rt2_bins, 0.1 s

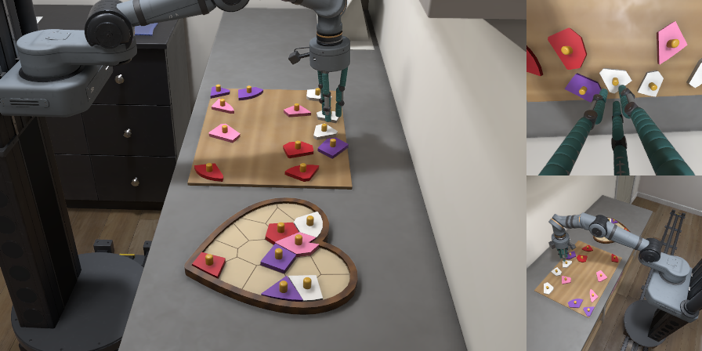R 739 103 875, 7 1 -100, -66 75 -4, 27. Base. Camera 657 -1302 1622, -6 83 -56, 100 7 0

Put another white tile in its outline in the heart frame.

0 128 128 128 128 128 128 201 128 144 128
